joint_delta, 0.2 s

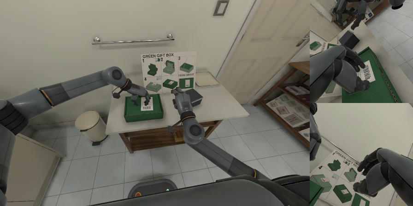R joints -12 44 -30 128 -70 -41 98, 512 -172 185, 87 1 -50, 50 -1 87, 30, tips 17 24 124, 26 70 124, 6 70 125, -13 40 67. L joints 70 53 -73 85 -67 54 130, 539 10 127, 1 1 -100, -8 100 0, 33, tips 17 -22 123, 26 -71 124, 6 -72 125, -13 -40 66. Torso joints 585. Base. Head -8 48. Camera 128 -12 579, 66 -9 -74, -14 -99 0

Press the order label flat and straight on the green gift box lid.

R500500500500500500501501t500500500i500499500m500500500r500500500 L490565525526531535468501t500500500i500500500m500500500r500500500 B500500500
